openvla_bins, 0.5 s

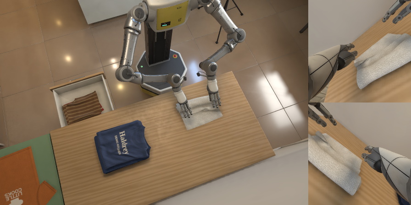R 212 19 1671, 9 51 86, 41 77 -49, 40, tips 30 104 102, 29 155 104, 5 165 110, -19 156 105. L 415 -49 1697, 5 51 86, -25 -82 51, 40, tips 30 -104 101, 29 -155 105, 5 -166 110, -19 -156 105. Base. Camera 2459, 0 -33 -94

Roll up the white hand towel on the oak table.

128 127 128 128 128 128 97 128 128 128 128 128 128 128 128 128 128 128 128 128 128 128 128 128 128 217 113 203 157 125 155 150 129 157 146 132 147 143 128 128 128
